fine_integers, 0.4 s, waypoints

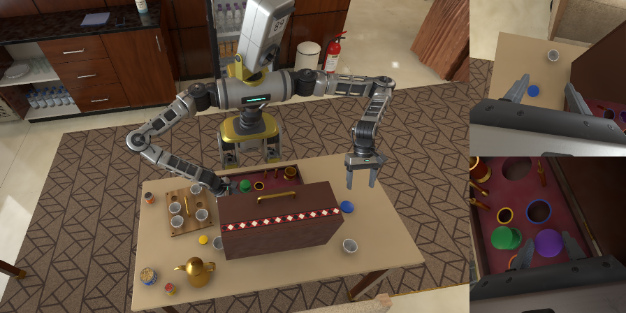R 349 -123 71, 10 57 -82, 98 -18 0, 56. L 473 314 258, 48 -4 -87, -9 -100 0, 71. Base. Camera 950 -186 1105, -64 6 -77, 16 99 -5
34908,-12294,7121,-20529,-17157,-6487,5631,47332,31432,25837,30197,-1350,7806,7053,0,0,0

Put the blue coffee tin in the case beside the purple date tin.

34905,-12300,7611,-20534,-17165,-6478,7383,47256,31547,25341,30237,-1132,7611,7564,6,3,1
